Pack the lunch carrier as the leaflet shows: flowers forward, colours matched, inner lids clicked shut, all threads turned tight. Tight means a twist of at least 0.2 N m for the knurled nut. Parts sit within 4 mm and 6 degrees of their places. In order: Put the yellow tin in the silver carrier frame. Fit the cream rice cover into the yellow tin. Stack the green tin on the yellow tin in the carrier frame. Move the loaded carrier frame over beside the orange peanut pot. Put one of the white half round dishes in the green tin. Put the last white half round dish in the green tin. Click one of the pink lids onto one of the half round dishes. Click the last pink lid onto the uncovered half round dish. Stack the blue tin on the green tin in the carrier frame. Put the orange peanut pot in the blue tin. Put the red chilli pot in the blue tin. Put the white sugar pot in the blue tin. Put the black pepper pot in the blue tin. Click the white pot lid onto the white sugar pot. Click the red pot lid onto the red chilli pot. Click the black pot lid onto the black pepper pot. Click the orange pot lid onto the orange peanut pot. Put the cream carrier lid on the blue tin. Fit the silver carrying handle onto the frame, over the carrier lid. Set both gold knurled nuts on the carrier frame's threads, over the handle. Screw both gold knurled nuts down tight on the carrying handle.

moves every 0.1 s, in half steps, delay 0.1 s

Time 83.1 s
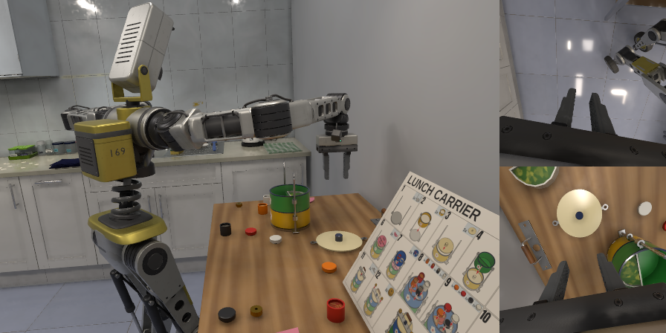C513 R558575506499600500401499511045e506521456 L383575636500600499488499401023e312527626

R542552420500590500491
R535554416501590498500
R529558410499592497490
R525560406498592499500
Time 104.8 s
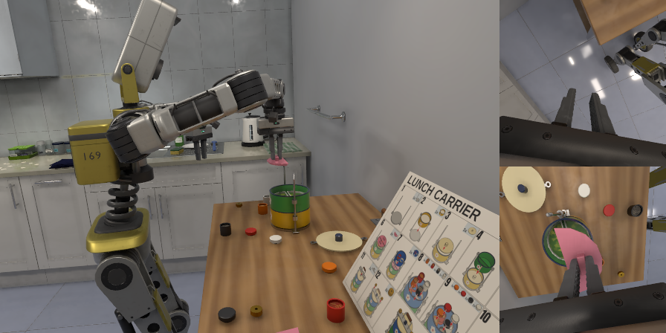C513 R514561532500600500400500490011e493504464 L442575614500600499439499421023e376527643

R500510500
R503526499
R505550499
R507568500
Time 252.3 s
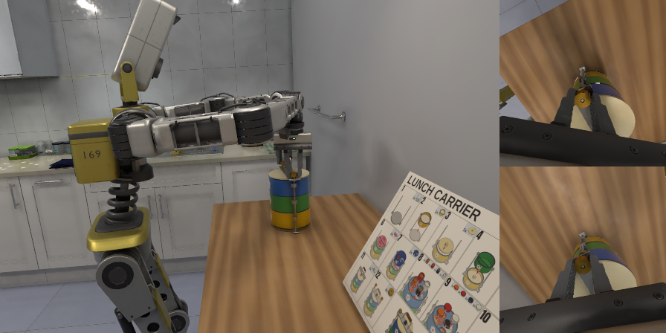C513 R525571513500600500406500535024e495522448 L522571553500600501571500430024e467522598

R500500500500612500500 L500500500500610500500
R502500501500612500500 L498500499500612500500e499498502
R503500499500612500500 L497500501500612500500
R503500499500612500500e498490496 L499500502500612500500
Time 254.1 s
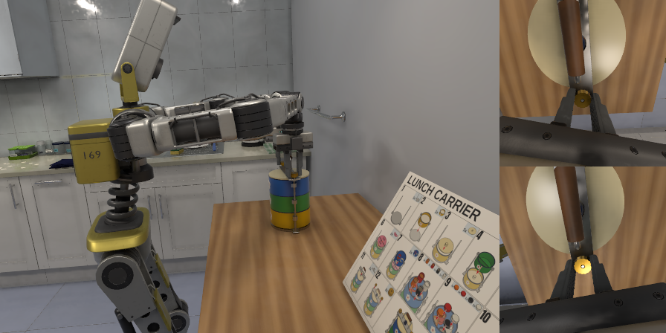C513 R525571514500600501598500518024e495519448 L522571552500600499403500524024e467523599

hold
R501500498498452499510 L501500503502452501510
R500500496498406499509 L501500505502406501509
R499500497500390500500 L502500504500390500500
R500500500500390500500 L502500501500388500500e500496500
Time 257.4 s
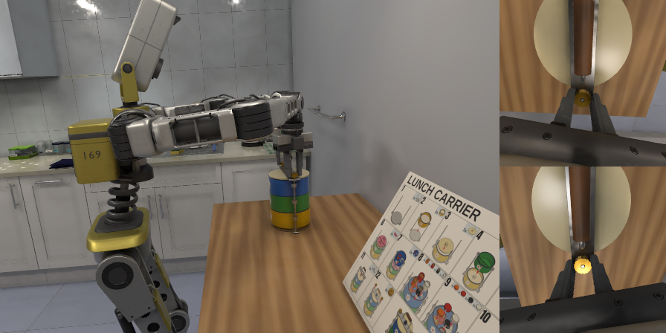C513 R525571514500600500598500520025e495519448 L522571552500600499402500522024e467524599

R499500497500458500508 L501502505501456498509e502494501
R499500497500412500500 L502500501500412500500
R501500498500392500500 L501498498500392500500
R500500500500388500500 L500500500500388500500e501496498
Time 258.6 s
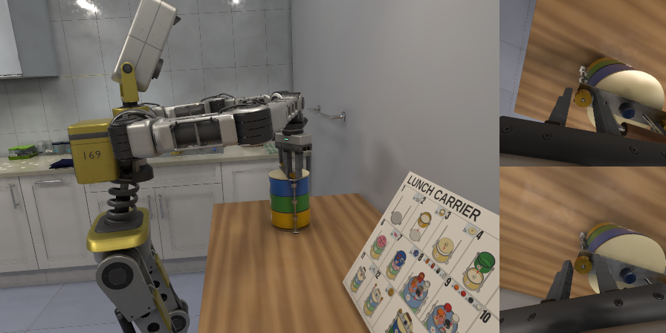C513 R525571513499600500426500567033e495522448 L522571553501600500541500409033e467523599

R500498500501388498500 L500500500499390502500
R500500500500396500500 L498502499500396500500e500496500
R500500500500436500500 L500500500500434500500
R500500500500484500482 L500498500500484500481
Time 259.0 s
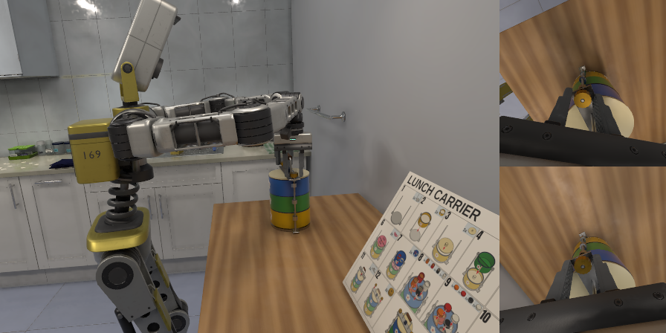C513 R525571513500600500400500506033e495522448 L522571552500600501589500454033e467522599

R500500500500542500500 L500500500500544500500
R500500500500590500500 L500500500500590500500
R500500500502610501500 L500502500500608500500
R500500500502612501500 L500502500500610500500e500500500
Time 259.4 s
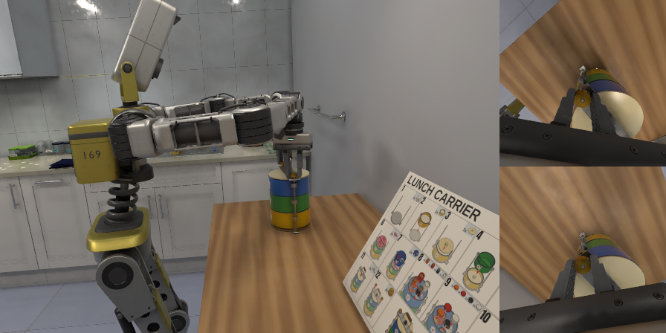C513 R525571513500600500411500545024e495522448 L522571552500600500563500423025e467523598

R500500500500612500500 L499502502500612500500
R501500498500612500500 L499502502500612500500
R503500499500610500500 L499502502500612500500e498500503
R503500499500610500500e498488499 L499502502500610500500
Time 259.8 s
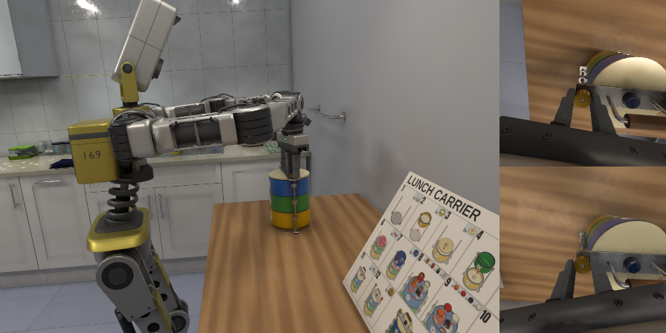C513 R525571514500600500474500596024e495522448 L522571552500600500485500401025e467523598

R501500498500612500500 L498502503500610500500
R501500498500612500500 L498502503500612500500
R501500498500612500500 L500502504500612500500e497500505
R502500497500612500500 L500502504502610501500
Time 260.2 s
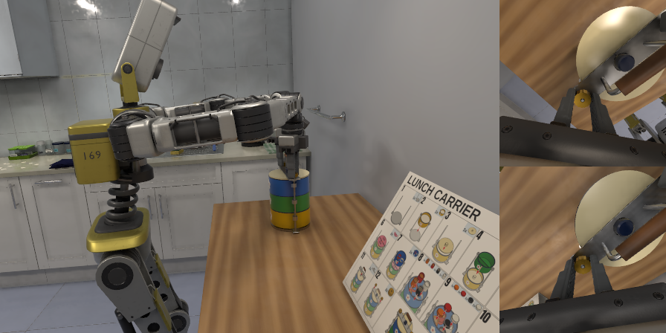C513 R525571514500600500554500584024e495520448 L522571552500600499416500445025e467524599

R502500497500612500500 L500502504503610499500
R502500497500604500500 L501502505501604498500
R502500497500566500500 L501502505501564498500
R500500496500516500510 L501502505501514498510
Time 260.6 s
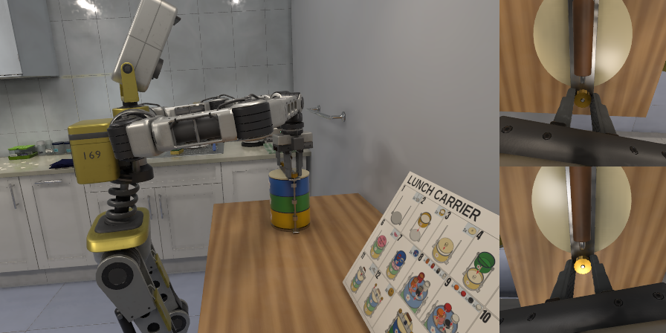C513 R525571514500600501598500520024e495519448 L522571552500600499402500521025e467524599

R500500496500458500509 L501502505503456499508e500490500
R501500498498412499500 L501502505501412498500
R500502500498392499500 L502498501498392499500
R499500502500388500500 L500500500500388500500
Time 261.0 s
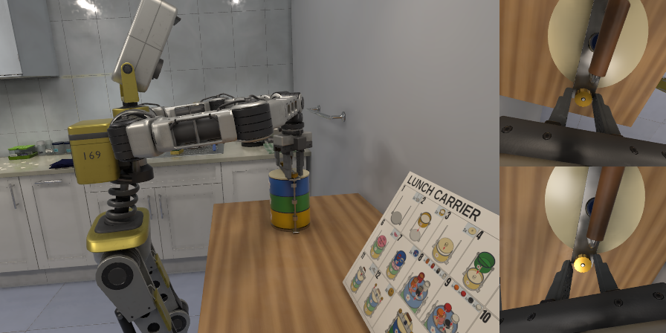C513 R526571513500600500574500567033e495520448 L522572553500600499405500469033e467523599

R499500502500388500500 L501500498500388500500
R500500500500388500500 L501500498500390500500e501496498
R500500500500388500500 L500500500500388500500
R500500500500390500500 L500498500500388500500
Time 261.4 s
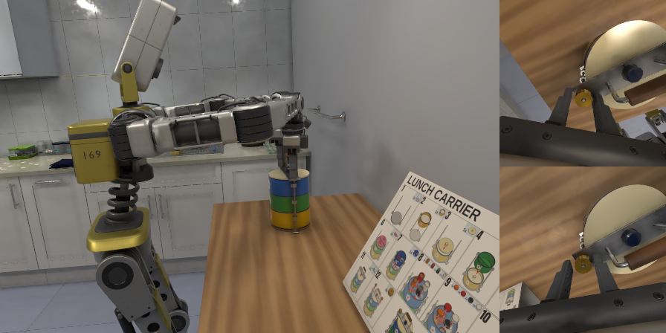C513 R525571514500600500510500599033e495521448 L522572553500600500450500413033e467523599

R500502500500390500500 L500500500499390502500e497496501
R500500500500388500500 L500500500498390499500
R500498500500388500500e500500500 L500500500500388500500
R500498500500388500500 L500500500500388500500
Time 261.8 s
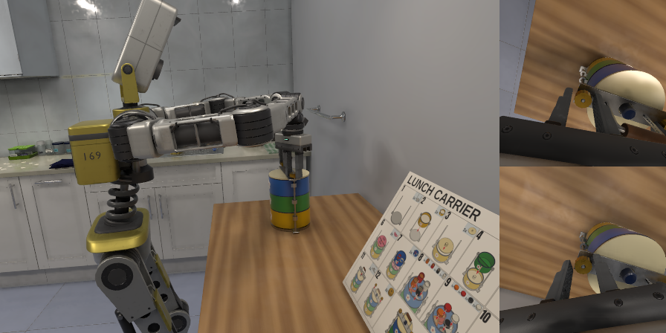C513 R525571513500600500426500567033e495522448 L522571553500600500541500409033e467522599

R500502500500390500500 L500500500500388500500
R500502500500398500500 L500500500500396500500
R500500500500434500500 L500500500500436500500
L500500500500478500500
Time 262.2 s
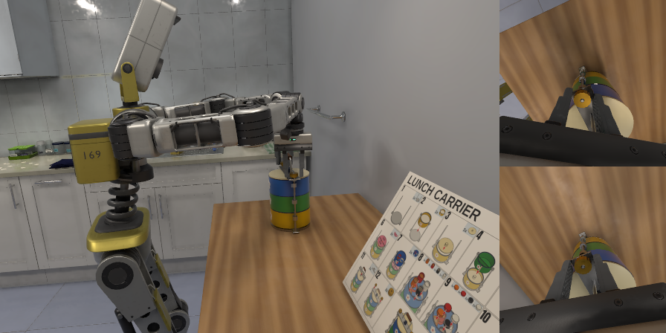C513 R525571513500600500400500507033e495523448 L522571553500600501589500454033e467523598

L500500500
hold
R500500500500500500500 L500500500498500499500
hold
L500500500500500500500
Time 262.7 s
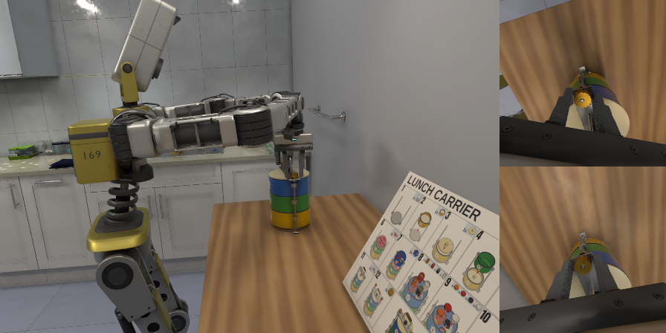C513 R525571513500600500400500502033e495523448 L522572553500600500591500457033e467523599

R500500500500508500481 L500500500500508500482e501490498
R500500500500546500500 L500500500500546500500
R500500500500588500500 L499500502500588500500
R500500500500608500500 L500500500500608500500
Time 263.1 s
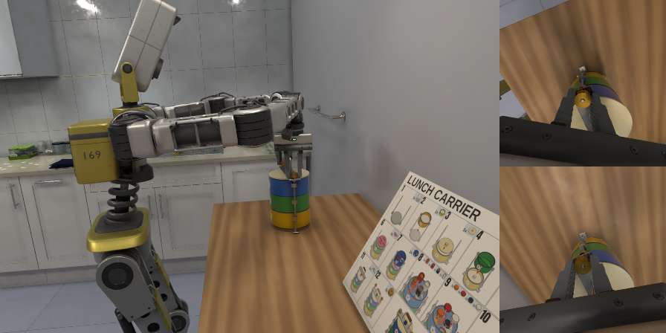C513 R525571513500600500403500526024e495523448 L522572553500600500578500437024e467523599

R500500500500612500500e498490496 L500500500500612500500
R500500500500612500500 L499500502500612500500e499498502
R503500499500612500500 L499500502500610500500
R503500499500612500500 L499500502501610498500
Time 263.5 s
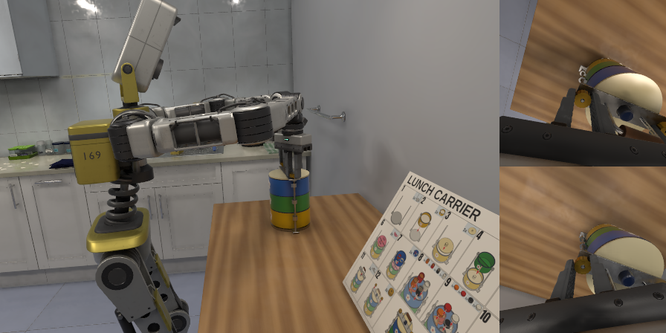C513 R525571514500600500445500584024e495521448 L522572552500600500516500401024e467523599

R503500499500612500500 L499500502501612498500
R503500499500612500500 L498500503502612501500e500496500
R501500498500612500500 L498500503502612501500
R502500497498612499500 L498500503503612499500
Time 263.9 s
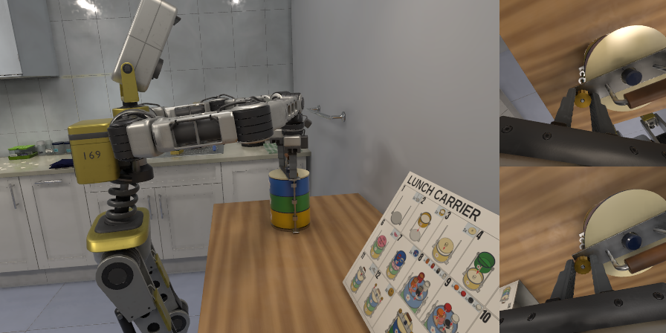C513 R525571514499600501525500597024e495521448 L522572552500600499438500422024e467523599

R502500497498612499500 L500500504503610499500
R502500497498612499500 L500500504501610498500e498496503
R502500497498604499500 L500500504501604498500
R502500497498564499500 L501500505501564498500
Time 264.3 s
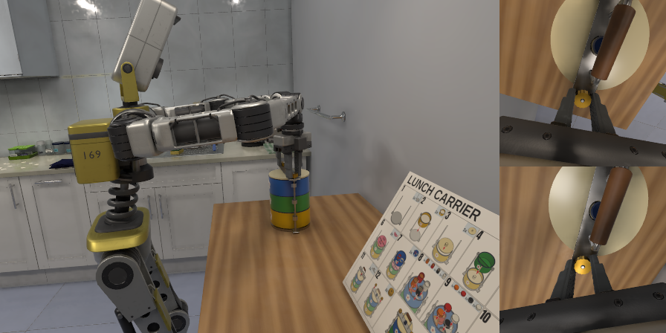C513 R525571514500600501593500537024e495520448 L522572552500600499400500504024e467523599

R500500496498516499510 L501500505501514498510
R500500496498458499509 L501500505503456499509
R501500498500412500500 L501500505503412499500
R499500502500392500500 L501500505501390498500e502496501
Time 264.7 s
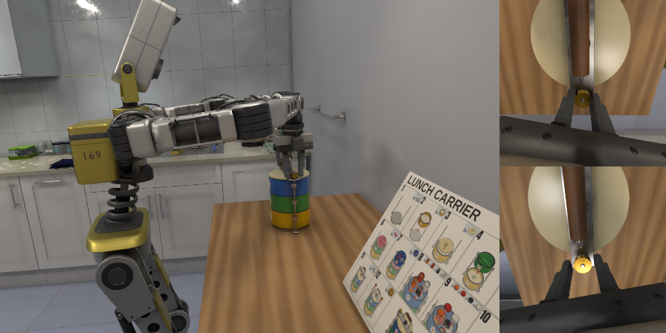C513 R525571513500600500591500541033e495520448 L522572552500600500400500500024e467524598

R499500502500388500500 L501500505500386500500
R500500500500388500500 L500500504500386500500
R500502500500388500500 L501500503500386500500e500498500
R500500500500388500500 L500500500500386500500
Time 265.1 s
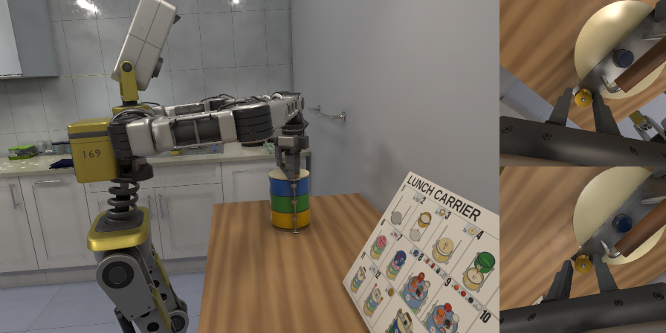C513 R525571513500600500541500591033e495521448 L522572553500600500425500434033e467524599

R500500500500388500500 L500500500500388500500
R500498500501390498500 L500500500500388500500e501494498
R500500500501390498500 L500500500500388500500
R500500500500388500500 L500498500500390500500
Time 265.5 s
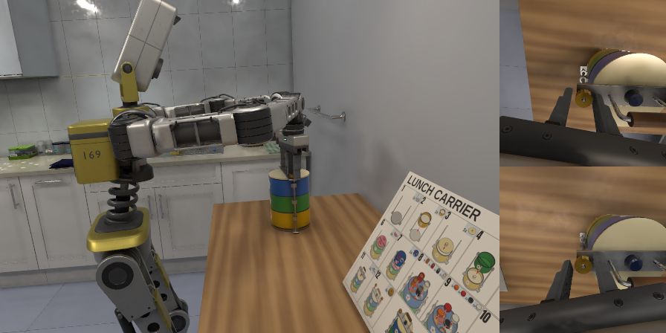C513 R525571514500600500459499591033e495522448 L522572553500600500500500400033e467523599

R500500500500388500500 L500500500500390500500
R500500500500388500500e499496502 L500502500500388500500e499494502
R500500500500396500500 L500502500500396500500
R500500500500436500500 L500498500500436500500
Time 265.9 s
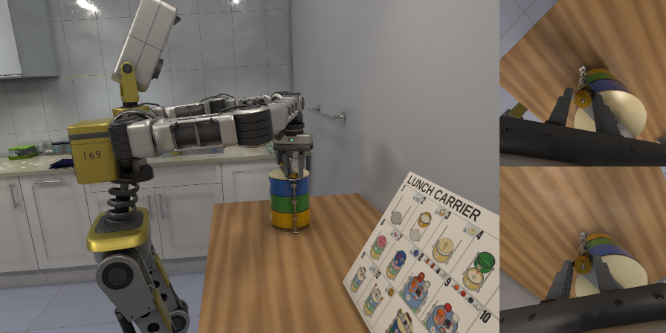C513 R525571513500600500402500521033e495522448 L522572553500600501581500441033e467522599

R500500500500486500481 L500500500500484500482
R500500500500544500500 L500500500500542500500
R500500500500588500500 L500500500500588500500
R500500500500608500500 L500500500500608500500
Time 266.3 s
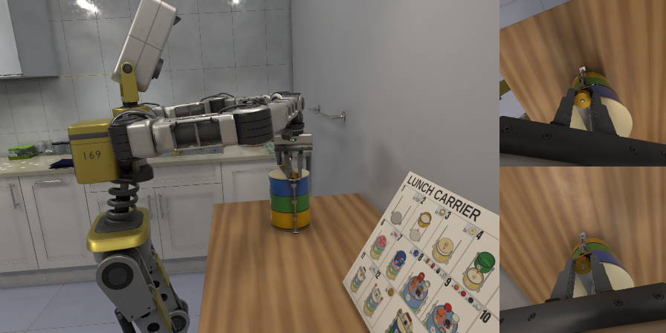C513 R525571513500600500403500526025e495522448 L522572553500600501578500438025e467523599

R500500500500612500500 L500500500500612500500e499498502
R502500501500612500500 L497500501500612500500
R503500499500612500500 L497500501500612500500
R503500499500612500500 L499500502500612500500
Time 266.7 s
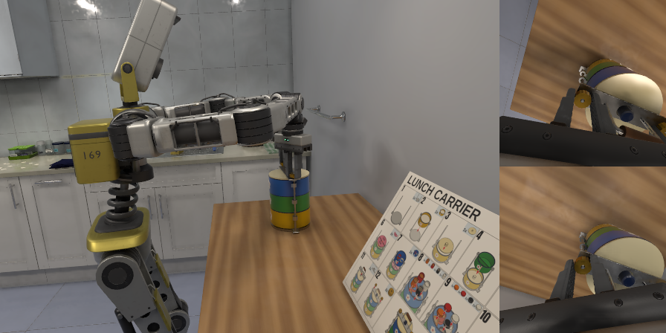C513 R525572514500600500445500584025e495522448 L522572552501600500517500401025e467523599

R503500499500612500500 L499500502502612501500e501500498
R503500499500612500500 L498500503502610501500
R501500498500612500500 L498500503502610501500
R502500497500612500500e498490499 L500500504502612501500e499496502
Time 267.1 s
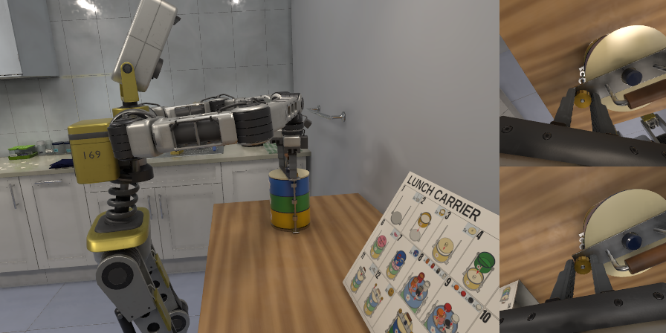C513 R525572514500600500536500593025e495521448 L522572552500600499430500429025e467524599

R502500497500612500500 L500500504502612501500
R502500497500612500500 L500500504503610499500
R502500497500604500500 L501500505501602498500
R500500496500564500500 L501500505501564498500
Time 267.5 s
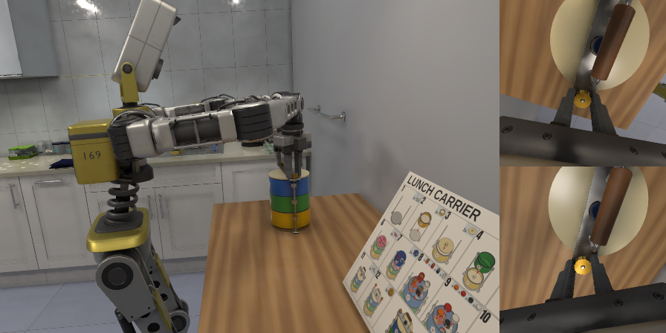C513 R525572514500600501589500546025e495520448 L522572552500600499400500494025e467524599

R500500496498516499510 L501500505501516498510
R500500496498458499508 L501500505503458499508e500490500
R500500500500412500500 L501500503500410500500
R500500500499392502500 L503500499500392500500
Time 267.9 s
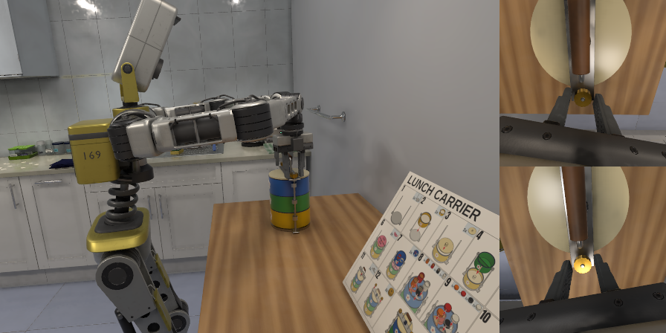C513 R526572513501600500595499532035e495520448 L522572553500600500400500509033e467524599

R500500500500388500500 L500502500500388500500
R500500500500388500500 L500500500500388500500e499498502
R500500500500388500500 L500498500500388500500
R499500502500388500500 L500498500500390500500
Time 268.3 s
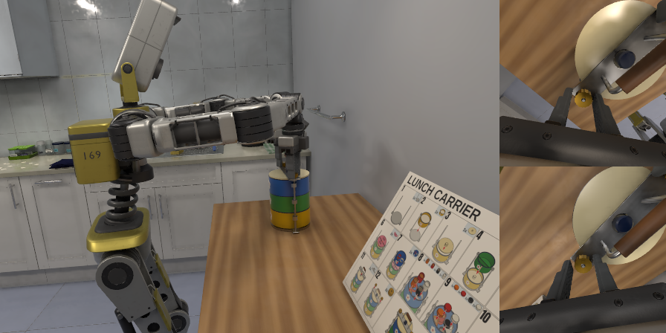C513 R526572513500600500541500591033e495521448 L522572553500600500426500433033e467524599

R500502500500388500500 L500502500500390500500e500498500
R500500500500388500500 L500500500500388500500
R500500500500390500500 L500500500500388500500
R500500500500390500500 L500500500500388500500e501498498
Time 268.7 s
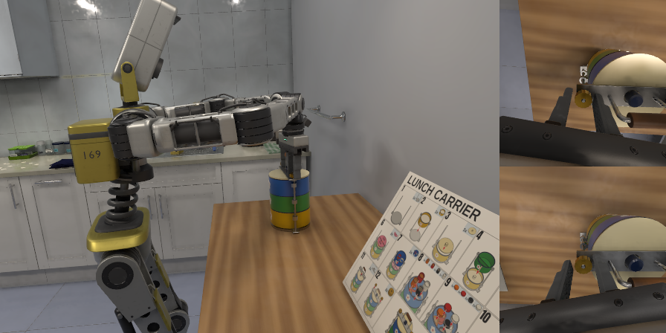C513 R525572513500600500450500586033e495522448 L522572553500600500511500401033e467524599

R500500500500388500500 L500500500500388500500
R500500500500388500500 L500500500500390500500e501496498
R500500500500396500500 L500500500500398500500
R500500500500436500500 L500500500498434499500
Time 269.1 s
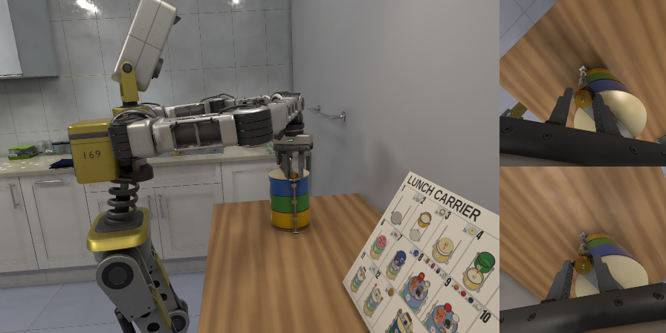C513 R525572513500600500402500521033e496523448 L522572553500600501581501441033e467523598

R500500500500484500482 L500500500498484499482
R500500500500542500500 L500500500500544500500
R500500500500590500500 L500500500500588500500e501492498
R500500500500610500500e498490496 L500500500500608500500
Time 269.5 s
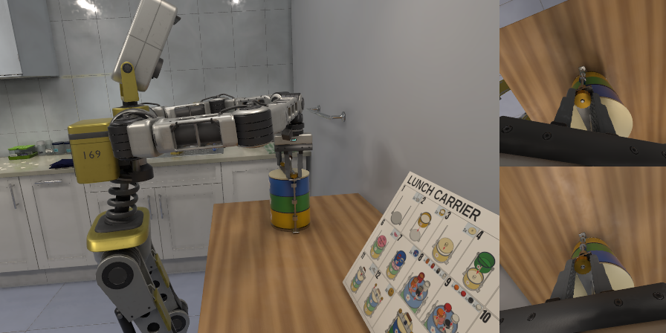C513 R525572513500600500401500516024e496523448 L522572553500600500583500445024e467523599

R500500500500612500500 L500500500500612500500
R500500500500612500500 L499500502500612500500
R501500498500612500500 L499500502501612498500
R501500498500610500500 L499500502501610498500
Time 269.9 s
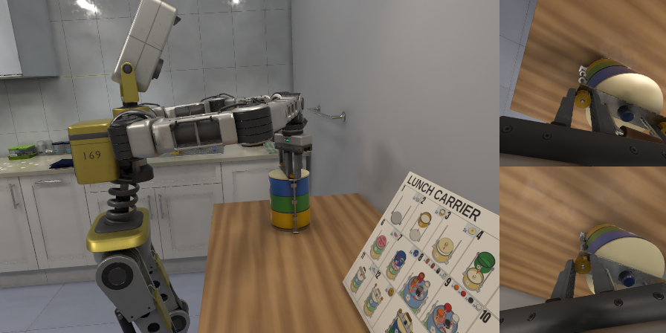C513 R525572514500600500445500584024e495521448 L522572552500600500516500401024e467523599

R501500498500610500500 L499500502502610501500e501500498
R501500498500612500500 L498500503502612501500
R501500498500612500500 L498500503500612500500
R501500498500612500500 L500500504501610498500e498494503
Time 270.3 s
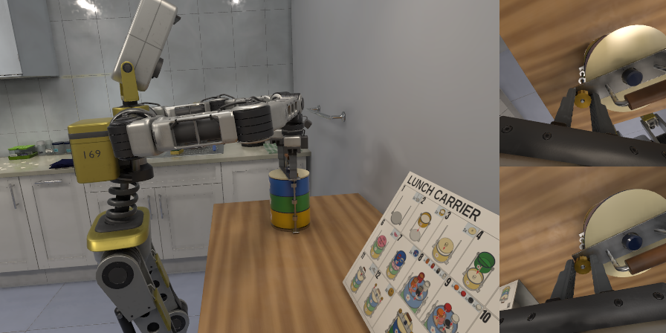C513 R525572514500600500535500594024e495521448 L522572552500600499430500429024e467524599

R502500497500612500500 L500500504503610499500
R502500497500612500500 L500500504503612499500
R502500497500604500500 L501500505503604499500
R500500496498566499500 L501500505501564498500
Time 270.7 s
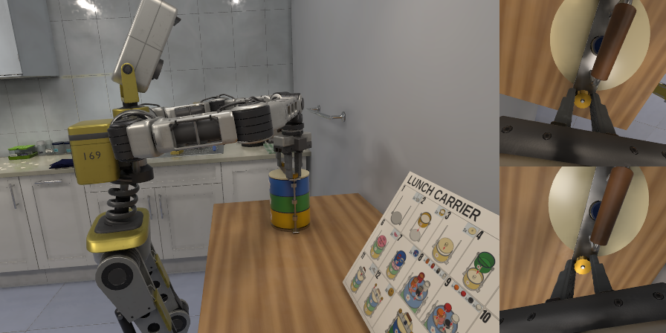C513 R525572514500600501593500537024e495521448 L522572552500600499400500504024e467524599

R500500496498524499500 L501500505501522498500
hold
hold
R500500500500500500500 L500500500500500500500
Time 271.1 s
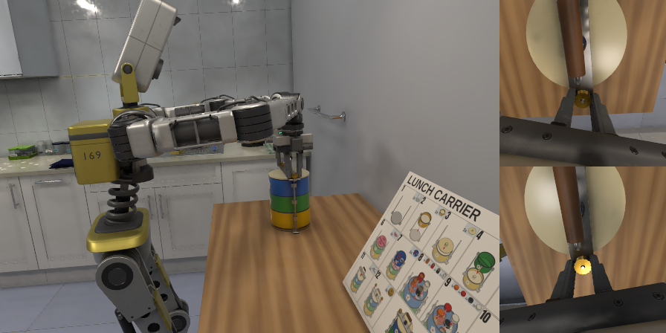C513 R525572514500600501598500518024e495520448 L522572552500600499403500524024e467524599

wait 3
R499500497500452500510 L501500503501452498510
R499500497500406500509 L502500504503404499509
R499500497498390499500 L502500504500388500500e499498502
R501500498498390499500 L500500500500390500500
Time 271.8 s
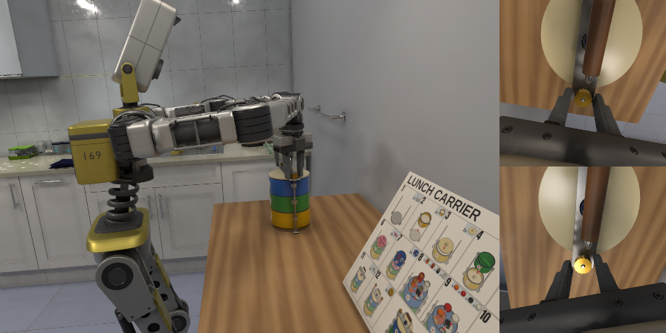C513 R525572514500600501587500550033e495521448 L522572552500600500401500489033e467525599

R500500500500388500500 L499500502500390500500
R500500500500388500500 L500500500500388500500e501498498
R500500500500388500500 L500500500499388502500
R500500500500388500500 L500500500498388499500
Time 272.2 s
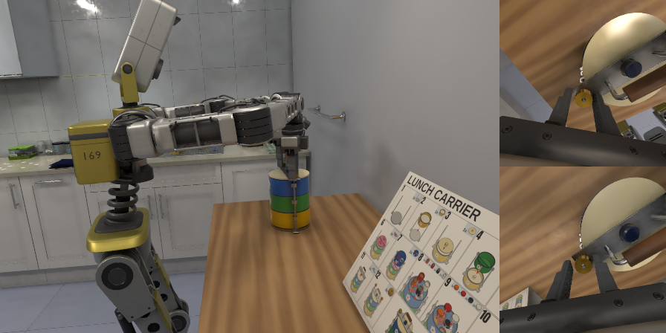C513 R525572513500600500521500598033e495522448 L522572553500600500442501419033e467524599

R500500500500390500500 L500500500500388500500e500498500
R500500500500390500500 L500500500500390500500
R500500500500388500500 L501500498500390500500
R500502500500388500500 L500502500500388500500e497496501
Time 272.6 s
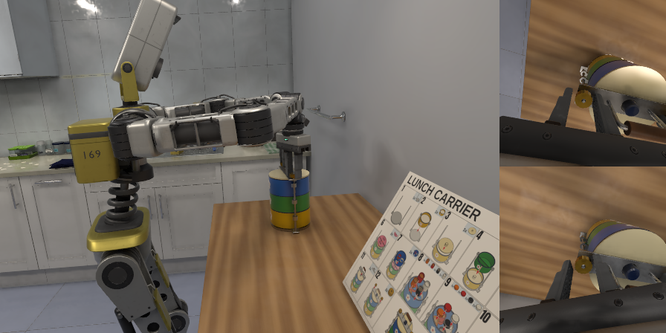C513 R525572513500600500442500581033e495522448 L522572553500600501521500402033e467524599

R502500501500388500500e501504503 L500500500500388500500
R500498500500396500500 L500498500498396499500
R499498502500436500500 L498498499498436499500
R500504500500484500481 L499502502500484500481
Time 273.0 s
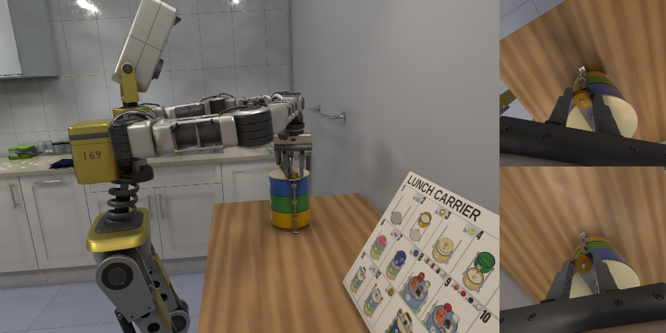C513 R526571514500600500401500512033e496523448 L522572552500600500586500449033e467523599

R500502500500542500500 L500500500500542500500
R500500500500590500500 L500500500500588500500
R500500500500608500500 L500500500500610500500
R500500500500612500500 L500500500500612500500
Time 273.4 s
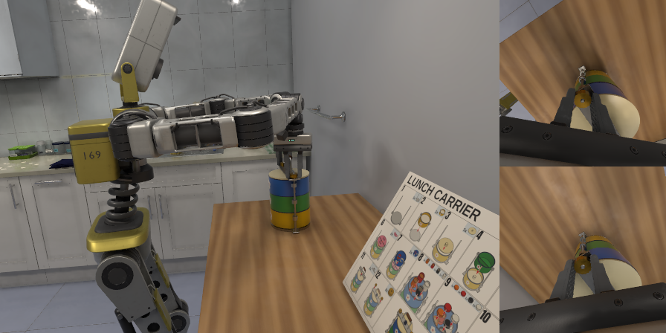C513 R525572514500600500407500536025e496523448 L522572552500600500571500430025e467524599

R501500498500612500500e498492499 L499500502500612500500e502500501
R501500498500612500500 L499500502500612500500
R501500498500612500500 L499500502500610500500
R501500498500612500500 L499500502501610498500e498494503
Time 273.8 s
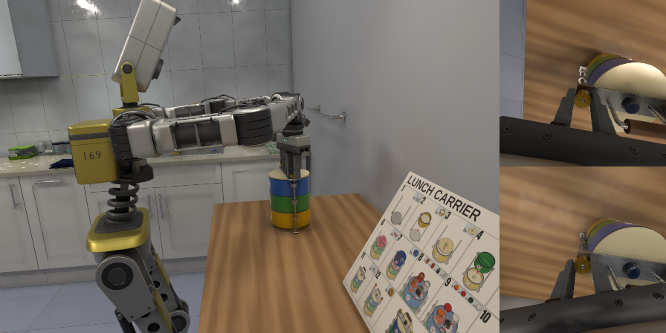C513 R525572514500600500474500596025e495522448 L522572552500600500485500401025e467525599

R501500498500612500500 L499500502501612498500
R501500498500612500500 L500500504503612499500
R501500498500612500500 L500500504503610499500
R501500498500612500500 L500500504503610499500
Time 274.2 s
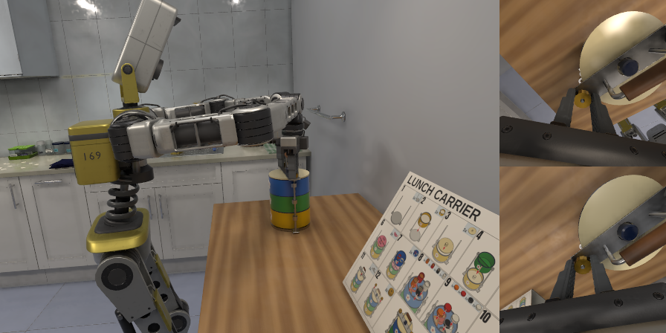C513 R525572514500600500554500584025e495522448 L522572552500600499416500445025e467525599

R501500498500612500500e499490497 L500500504503612499500e497496501
R501500498500604500500 L500500504503604499500
R499500497500566500500 L501500505501566498500
R499500497500518500510 L502500504501516498510
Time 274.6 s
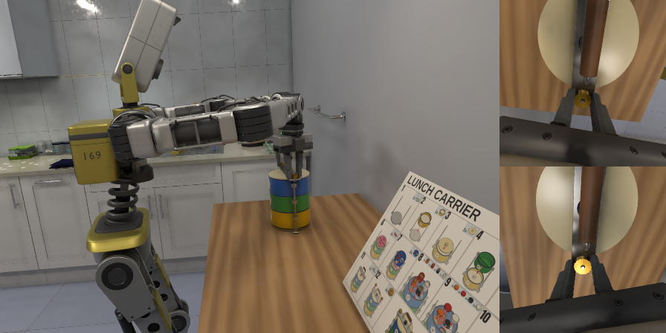C513 R526572514500600500597500524025e495521448 L522572552499600499402500518025e467525599

R498500499500460500508 L502500504501458498508
R500500500500412500500 L502500504501412498500
R500500500500392500500 L500500500500392500500e500492500
R500500500500388500500 L500500500500388500500
